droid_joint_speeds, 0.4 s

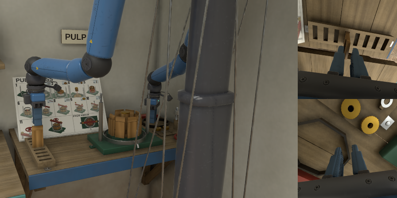R joints 2 19 47 0 -67 -45, 509 -226 784, -1 1 -100, -68 73 1, 22. L joints 24 6 83 0 -89 64, 435 376 874, 0 0 -100, -100 4 0, 18. Torso joints 835. Base. Camera -803 650 1270, 82 -53 -23, -53 -85 5

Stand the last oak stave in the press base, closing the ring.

[0.00, -0.01, 0.01, 0.00, 0.00, 0.00, 0.77, 0.00, 0.02, -0.18, 0.00, 0.16, 0.00, 0.81, 0.000, 0.000, 0.000, 0.000]
